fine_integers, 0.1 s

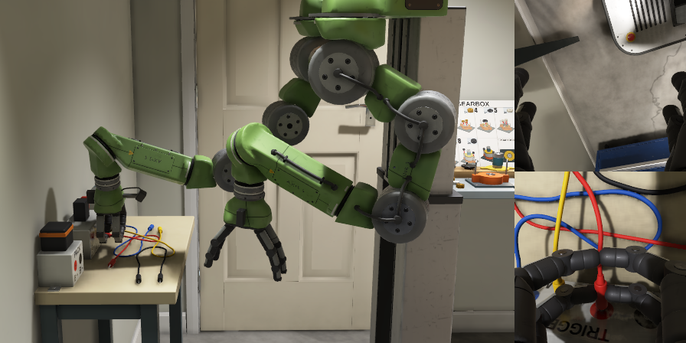R 581 -192 31, -1 -24 -97, 2 97 -24, 0, tips 18 -6 130, 18 6 131, -18 11 129, -18 -10 129. L 256 113 76, 4 -9 -100, -93 35 -7, 126, tips 18 74 147, 18 -74 147, -18 -74 147, -18 74 147. Base. Camera 281 1348 550, -4 -97 -22, -100 4 1
58062,-19208,3135,-264,-31145,3722,0,1805,-631,13020,1842,624,13133,-1842,1075,12924,-1842,-1006,12936,25638,11332,7602,17716,-25663,1484,12610,1842,7401,14657,1842,-7408,14653,-1842,-7408,14653,-1842,7409,14653,0,0,0

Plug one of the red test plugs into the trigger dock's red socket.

58149,-19188,3161,-267,-31155,3724,0,1820,1587,11054,1842,-2727,9871,-1842,-1975,10261,-1842,2113,10188,25676,11324,7596,17718,-25658,1464,12610,1842,7402,14656,1842,-7410,14652,-1842,-7410,14652,-1842,7410,14652,17,2,3
